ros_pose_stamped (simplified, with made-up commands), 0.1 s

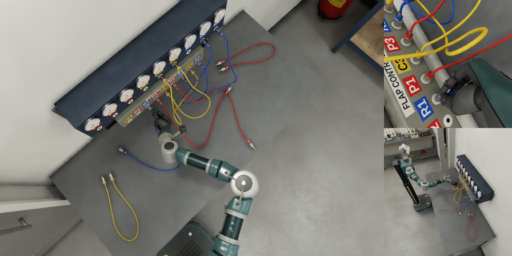R 691 -438 169, 100 -2 0, -1 -54 -84, 0, tips 15 40 124, 21 54 125, 3 54 122, -10 40 66, -21 39 60. Base. Camera 328 -327 1322, 16 -15 -97, -69 -72 0
pose: {position: {x: 0.6906, y: -0.4379, z: 0.1686}, orientation: {x: -0.618, y: 0.345, z: -0.623, w: 0.333}}
gripper: {position: 0.0000}
thumb: {thumb_x: 0.0146, thumb_y: 0.0403, thumb_z: 0.1235}
index: {index_x: 0.0207, index_y: 0.0542, index_z: 0.1252}
middle: {middle_x: 0.0030, middle_y: 0.0538, middle_z: 0.1223}
ring: {ring_x: -0.0096, ring_y: 0.0403, ring_z: 0.0661}
little: {little_x: -0.0209, little_y: 0.0388, little_z: 0.0597}
base: {forward: 0.0000, left: 0.0000, turn_left: 0.000}

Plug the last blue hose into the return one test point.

pose: {position: {x: 0.7011, y: -0.4357, z: 0.1717}, orientation: {x: -0.617, y: 0.344, z: -0.624, w: 0.334}}
gripper: {position: 0.0003}
thumb: {thumb_x: 0.0132, thumb_y: 0.0388, thumb_z: 0.1250}
index: {index_x: 0.0206, index_y: 0.0543, index_z: 0.1249}
middle: {middle_x: 0.0045, middle_y: 0.0523, middle_z: 0.1252}
ring: {ring_x: -0.0097, ring_y: 0.0403, ring_z: 0.0657}
little: {little_x: -0.0216, little_y: 0.0387, little_z: 0.0597}
base: {forward: -0.0002, left: 0.0000, turn_left: -0.001}
